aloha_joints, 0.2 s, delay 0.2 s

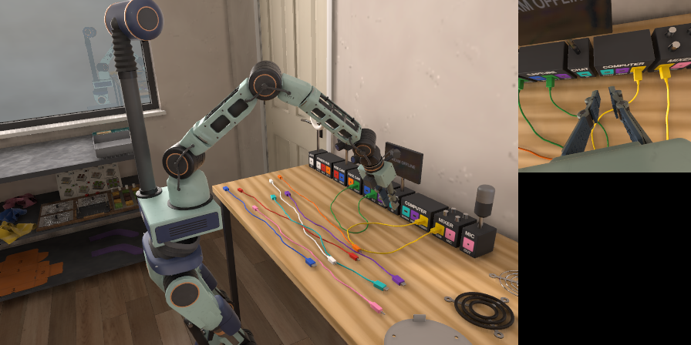R joints 39 44 14 88 21 26 -58, 655 -249 91, 50 8 -86, 17 -98 0, 23. Torso joints 388. Base. Camera -215 -1141 685, 37 85 -36, 90 -42 -6
[0.682, 0.773, 0.249, 1.543, 0.374, 0.455, -1.019, 0.17, 0.388, 0.000, 0.000, 0.000]

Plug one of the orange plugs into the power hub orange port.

[0.711, 0.692, 0.395, 1.710, 0.359, 0.449, -1.167, 0.17, 0.388, 0.000, 0.000, 0.000]
